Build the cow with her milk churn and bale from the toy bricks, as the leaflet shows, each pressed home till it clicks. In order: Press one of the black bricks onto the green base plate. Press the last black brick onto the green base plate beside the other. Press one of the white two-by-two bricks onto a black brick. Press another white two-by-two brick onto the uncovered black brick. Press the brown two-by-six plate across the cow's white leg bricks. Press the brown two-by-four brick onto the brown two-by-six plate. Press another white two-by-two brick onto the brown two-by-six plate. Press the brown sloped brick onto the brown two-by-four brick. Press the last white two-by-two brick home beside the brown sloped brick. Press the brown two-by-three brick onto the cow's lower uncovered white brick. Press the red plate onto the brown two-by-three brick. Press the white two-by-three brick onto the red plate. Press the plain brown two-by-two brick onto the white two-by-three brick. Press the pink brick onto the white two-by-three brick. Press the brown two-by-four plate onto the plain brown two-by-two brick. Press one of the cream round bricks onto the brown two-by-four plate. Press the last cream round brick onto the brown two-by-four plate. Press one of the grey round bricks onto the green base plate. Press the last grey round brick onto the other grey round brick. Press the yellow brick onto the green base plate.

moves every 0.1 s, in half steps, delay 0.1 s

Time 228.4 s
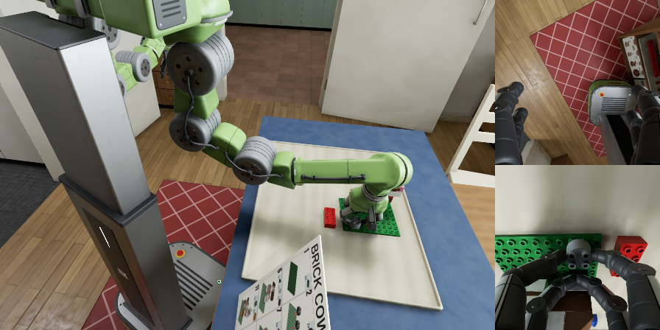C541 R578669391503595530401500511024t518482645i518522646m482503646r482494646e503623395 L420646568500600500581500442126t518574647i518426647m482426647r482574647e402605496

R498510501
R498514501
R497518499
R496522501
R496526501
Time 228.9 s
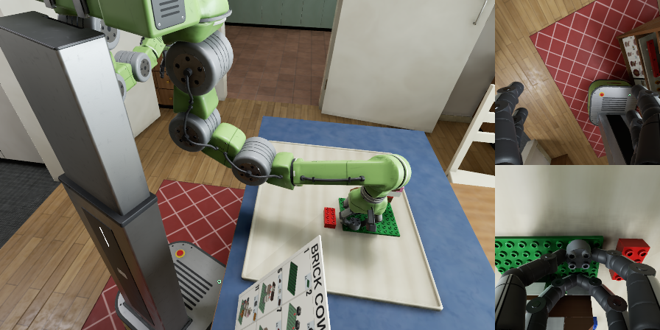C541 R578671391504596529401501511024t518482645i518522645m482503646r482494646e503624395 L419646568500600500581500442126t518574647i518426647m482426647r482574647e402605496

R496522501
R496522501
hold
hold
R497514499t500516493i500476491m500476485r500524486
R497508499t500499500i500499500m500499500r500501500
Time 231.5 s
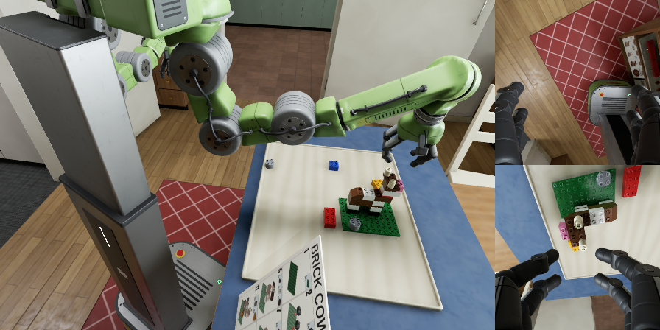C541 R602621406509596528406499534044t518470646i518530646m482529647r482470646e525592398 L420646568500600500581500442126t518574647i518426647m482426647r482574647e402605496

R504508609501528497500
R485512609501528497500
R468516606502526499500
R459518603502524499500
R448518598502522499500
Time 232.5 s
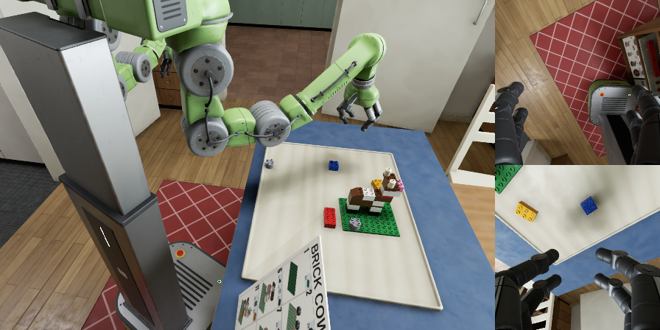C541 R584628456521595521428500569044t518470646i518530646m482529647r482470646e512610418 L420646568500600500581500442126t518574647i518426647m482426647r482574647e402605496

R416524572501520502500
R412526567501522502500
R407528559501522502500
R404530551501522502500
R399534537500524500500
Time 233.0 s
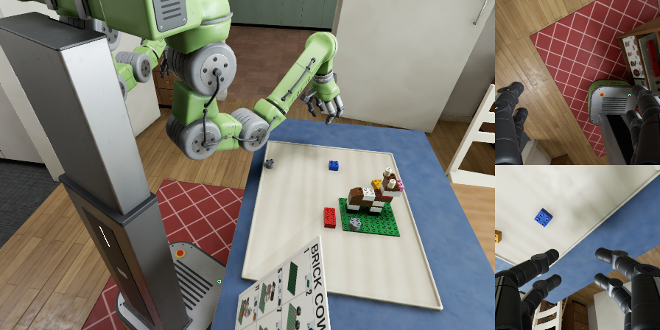C541 R562634473525595517443500582044t518470646i518530646m482529647r482470646e498618423 L420646568500600500581500442126t518574647i518426647m482426647r482574647e402605496

R398538524500526500500e441518484
R399544504501526502500e440514468
R403548486501526502500e442514454
R412554463499524503500
R421558445499524503500
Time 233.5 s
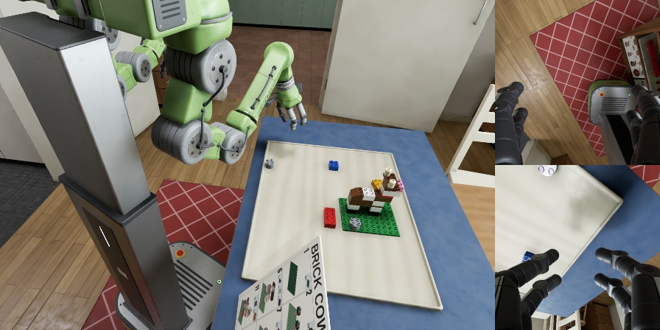C541 R537644476529595511463500593044t518470646i518530646m482529647r482470646e482625416 L420646568500600500581500442126t518574647i518426647m482426647r482574647e402605496

R438562431499522503500
R452566426499518503500
R468566435499514503500
R478564447500510500500
R489556466500506500500
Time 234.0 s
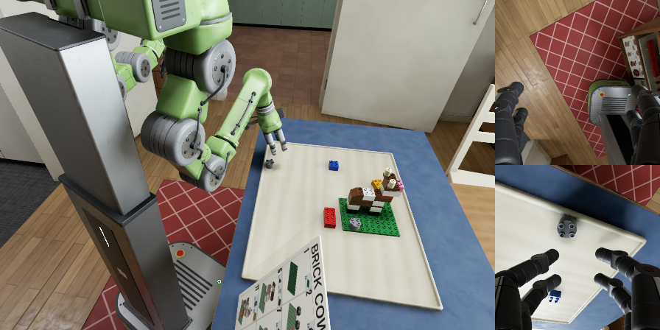C541 R523659460529595507479499598044t518470646i518530646m482529647r482470646e469634398 L420646568500600500581500442126t518574647i518426647m482426647r482574647e402605496

R495544482
R500526493
R499512496
hold
hold
hold
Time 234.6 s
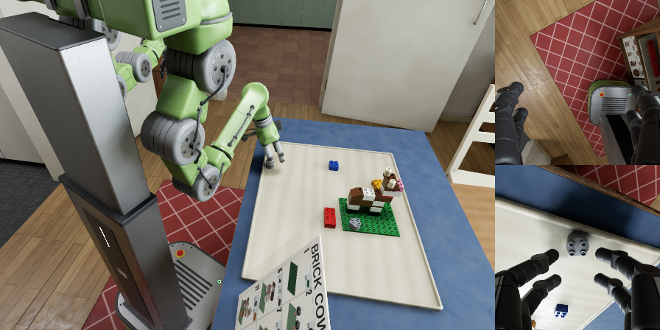C541 R523667456529595506480500598044t518470646i518530646m482529647r482470646e465637392 L420646568500600500581500442126t518574647i518426647m482426647r482574647e402605496

hold
R501504497
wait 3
R502516499500502500500m500499500
R502528499t500508498i500487497m500487497r500513497
R502530499t500501500i500498500m500498500r500502500
R502522499t500506499i500491498m500491498r500509498
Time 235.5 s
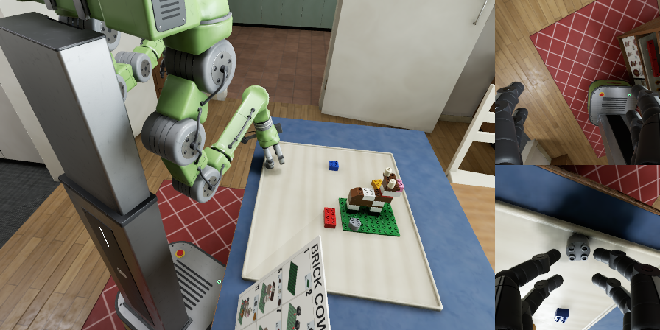C541 R523671456529595506481500598033t518475645i518523645m482523645r482477645e465638391 L420646568500600500581500442126t518574647i518426647m482426647r482574647e402605496

R499514498t500498502i500504502m500505502r500496502
Rt500499501m500504501
R499502498
Ri500502500
Rt500503500i500497500m500497500r500503500
Rt500505500i500494500m500495500r500506500
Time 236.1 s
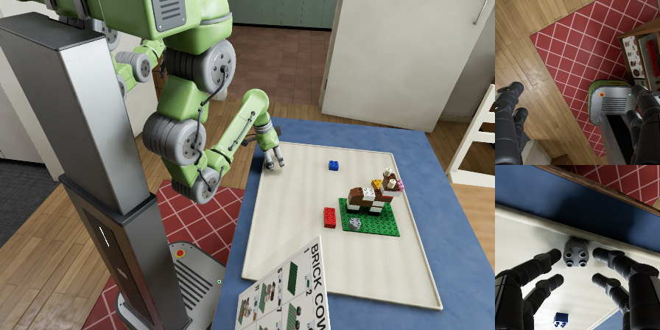C541 R523672456529595506481500598037t518473647i518527647m482527647r482473647e465638391 L420646568500600500581500442126t518574647i518426647m482426647r482574647e402605496

Rt500505500
Rt500505500i500495500m500495500r500506500
Rt501500500i500499500m500495500r500506500
Rt500499500m500495500r500506500
Rm500495500r500506500
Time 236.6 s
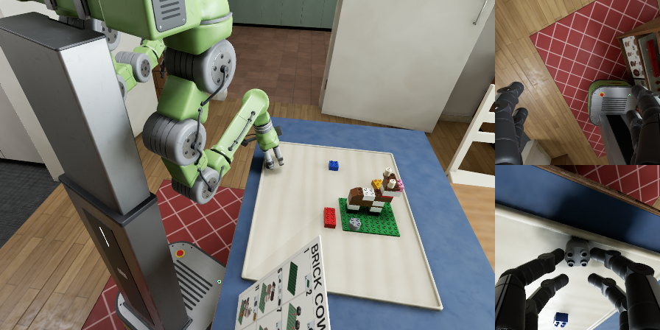C541 R523672456529595506481500598030t519477647i518523647m482519647r482482647e465638391 L420646568500600500581500442126t518574647i518426647m482426647r482574647e402605496

Rm500495500r500506500
Rm500495500r500506500
Rm500495500r500506500
Rm500495500r500506500
Rm500495500r500506500
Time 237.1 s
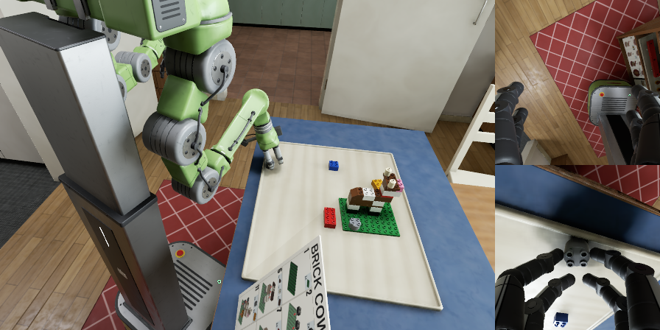C541 R523672456529595506481500598030t518476647i518523647m482512647r482491647e465638391 L420646568500600500581500442126t518574647i518426647m482426647r482574647e402605496

Rm500495500
Rm500495500
Rt500506498i500490497m500492497r500509496
Rt500519493i500472488m500476486r500526484
Rt500530486i500459477m500463472r500539470
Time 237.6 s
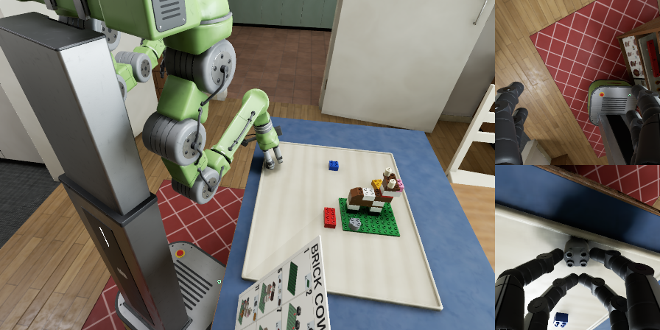C541 R523672456529595506481500598027t518477646i518521647m482507647r482495647e465638391 L420646568500600500581500442126t518574647i518426647m482426647r482574647e402605496

Rt500533482i500456472m500459467r500542465
R501498497t500533483
R502478499m500460469
R503450501
R507424507
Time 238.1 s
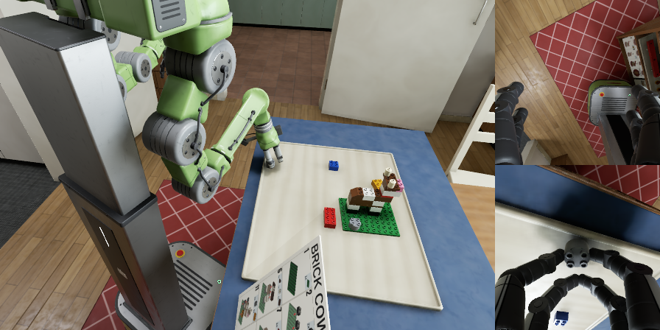C541 R523670456529595506481500598024t518479646i518520646m482506645r482497646e465638392 L420646568500600500581500442126t518574647i518426647m482426647r482574647e402605496

R513408513
R523400520500498500500
R533400524
R544404528500498500500
R552410530500496500500
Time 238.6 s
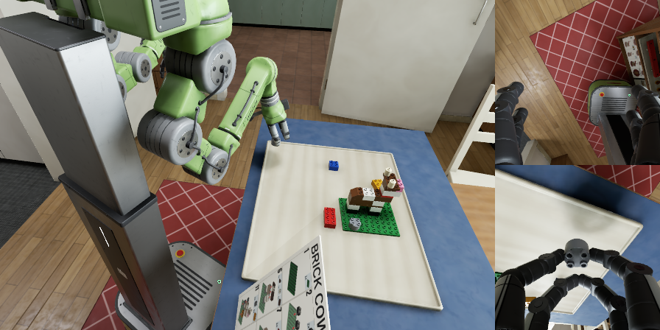C541 R529644461529595506480500598024t518480646i518520646m482506645r482497646e474625405 L420646568500600500581500442126t518574647i518426647m482426647r482574647e402605496

R564418534500494500500
R577430532500492500500
R592442525502488499500
R599454515501486497500
R607462500501484497500
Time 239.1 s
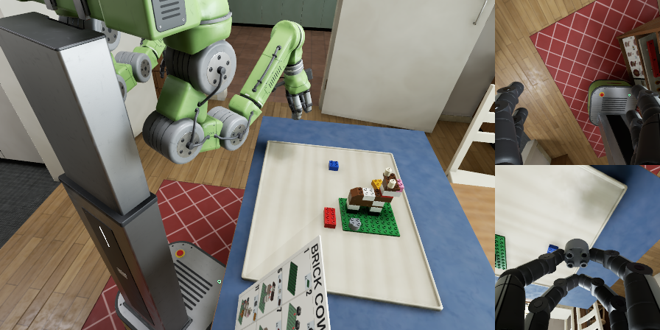C541 R548625469527596508473500596024t518480646i518520646m482506645r482497646e489610420 L420646568500600500581500442126t518574647i518426647m482426647r482574647e402605496

R606468486502480496500
R605474470503478498500
R603478456502476496500
R596482442501474497500
R590484429501472497500
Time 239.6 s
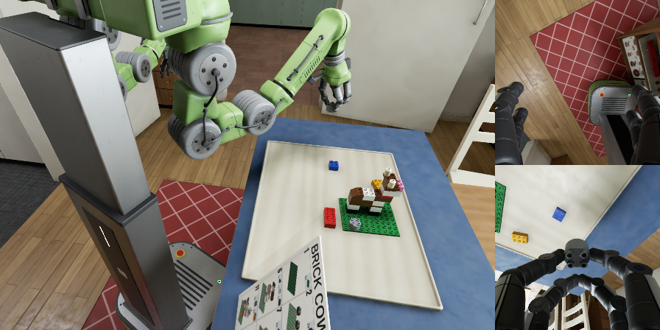C541 R575618463526596513456500590024t518480646i518520646m482506645r482497646e506603422 L420646568500600500581500442126t518574647i518426647m482426647r482574647e402605496

R580486419501472497500
R572490410501470497500
R559494402501468497500
R547498395501466497500
R532502391501464497500
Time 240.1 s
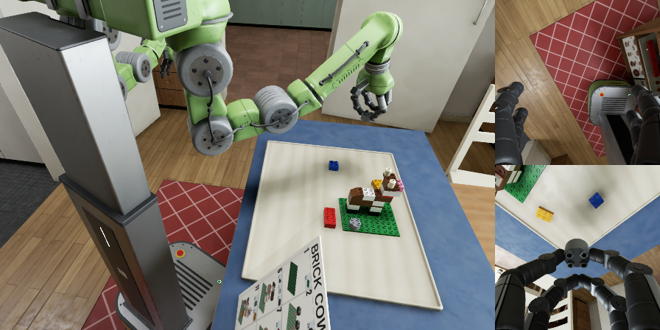C541 R593615442521596520433499574024t518480646i518520646m482506645r482497646e517597413 L420646568500600500581500442126t518574647i518426647m482426647r482574647e402605496

R518506388500462500500
R501514388499462498500
R486520394499462498500
R470532399499460498500e482496459
R460542406500462500500e478504464
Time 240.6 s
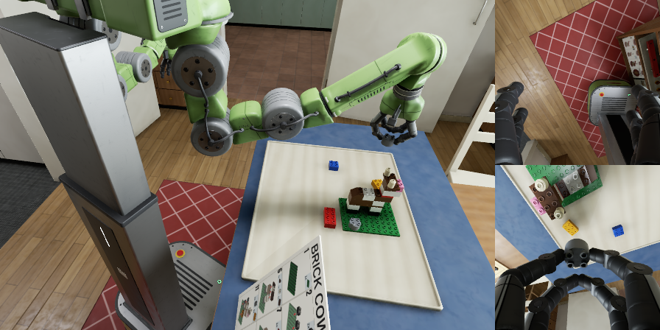C541 R595618414514595527412500548024t518480646i518520646m482506645r482497646e516594400 L420646568500600500581500442126t518574647i518426647m482426647r482574647e402605496

R453558416500464500500e473518470
R449570428498468501500
R450584444498472501500
R456594457498476501500
R464602469498482501500
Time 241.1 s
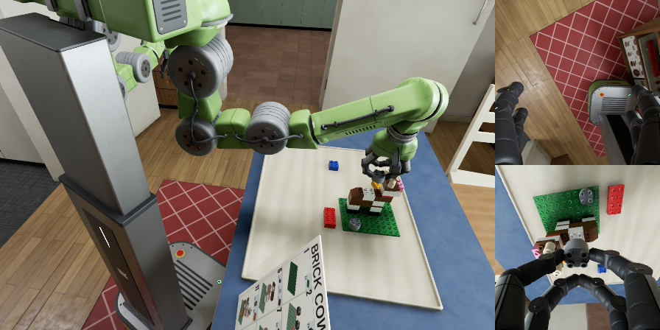C541 R584632396507595530403500523024t518480646i518520646m482506645r482497646e509600395 L420646568500600500581500442126t518574647i518426647m482426647r482574647e402605496

R473606478500488500500
R481598486500492500500
R487586492
R495568496
R496556498499500498500
